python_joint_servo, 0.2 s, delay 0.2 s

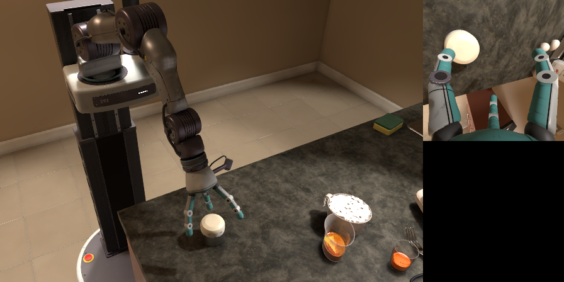R joints -10 61 89 2 28, 576 94 1030, 47 8 -88, 85 -32 42, 119, tips 0 -69 123, 59 34 123, -59 34 123. Torso joints 841. Camera 1091 -188 1696, -70 38 -60, 47 88 1
arm.servo_j([-0.179, 1.057, 1.557, 0.030, 0.490])
arm.gripper.move(0.119)
arm.move_thumb(0.000, -0.069, 0.123)
arm.move_index(0.059, 0.034, 0.123)
arm.move_middle(-0.059, 0.034, 0.123)
torso.move(0.841)

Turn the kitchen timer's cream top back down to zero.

arm.servo_j([-0.181, 1.121, 1.533, -0.010, 0.493])
